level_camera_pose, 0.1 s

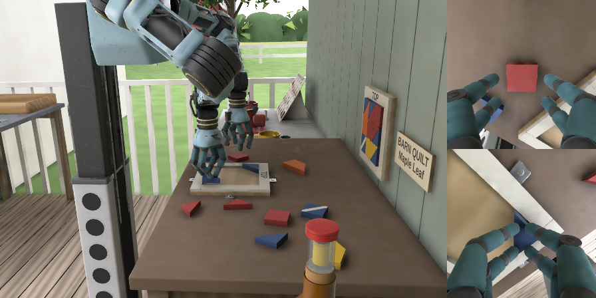R -52 393 1066, 0 100 0, -76 0 -64, 6, tips 19 -10 130, 19 12 130, -19 12 130, -19 -12 130. L 41 386 1330, 0 100 0, 59 0 -81, 58, tips 19 37 131, 19 -37 131, -19 -37 131, -19 37 131. Base. Camera 446, -1 29 96, 100 3 0
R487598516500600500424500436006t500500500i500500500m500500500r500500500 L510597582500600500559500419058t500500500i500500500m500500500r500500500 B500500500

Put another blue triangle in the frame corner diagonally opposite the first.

R487598516500600500424500435000t500509497i500487494m500487494r500511495 L510597583500600500559500419058
